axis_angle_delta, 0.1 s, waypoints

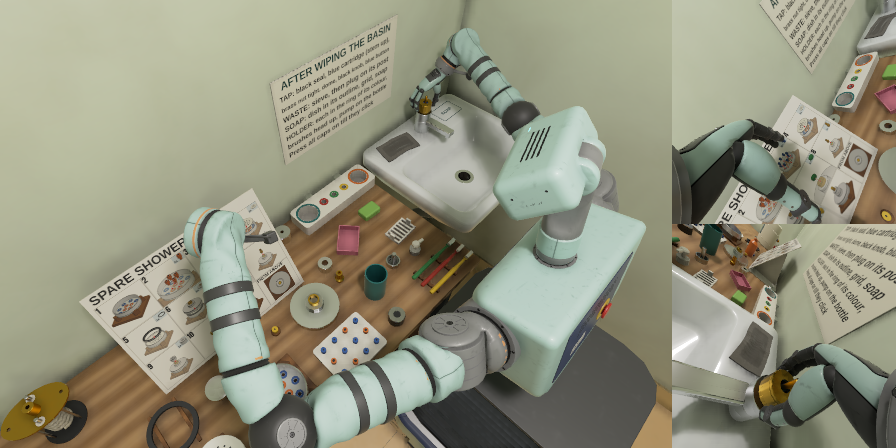R 651 -397 165, 0 0 -100, 44 90 0, 45, tips 12 11 105, 20 67 105, 5 68 105. L 520 382 314, 0 0 -100, -94 34 0, 81, tips 13 10 103, 18 -89 104, 3 -90 105. Base. Camera 49 520 968, 46 -39 -80, -69 -73 -4

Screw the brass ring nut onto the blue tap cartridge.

right position: 0.0 0.0 0.0; gripper: 3.3; thumb: 0.0 0.6 0.0; index: 0.0 -0.7 0.0; middle: 0.0 -0.7 0.0
left position: 0.0 0.1 0.0; rotation: -0.73 0.61 -0.30 0.3
base: 0.0 0.0 0.0
